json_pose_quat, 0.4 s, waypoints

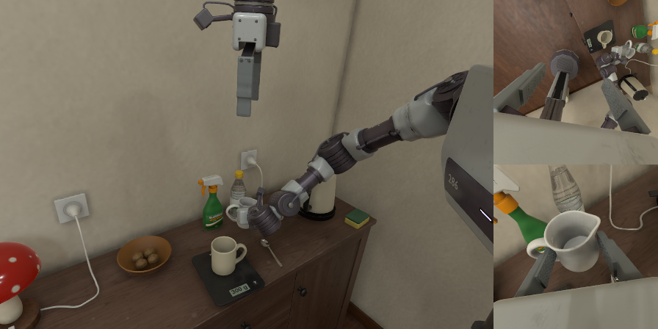R 546 -438 118, 35 -81 -47, -93 -38 -3, 72. L 510 -66 620, 0 0 -100, 0 -100 0, 104. Camera 443 465 754, 11 -89 -44, -99 -14 5
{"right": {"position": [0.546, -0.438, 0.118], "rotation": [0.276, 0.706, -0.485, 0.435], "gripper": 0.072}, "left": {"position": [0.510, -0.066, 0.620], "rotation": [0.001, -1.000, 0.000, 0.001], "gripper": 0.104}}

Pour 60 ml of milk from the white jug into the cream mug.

{"right": {"position": [0.629, -0.383, 0.162], "rotation": [0.180, 0.756, -0.401, 0.485], "gripper": 0.056}, "left": {"position": [0.511, -0.065, 0.620], "rotation": [0.001, -1.000, 0.000, 0.000]}}
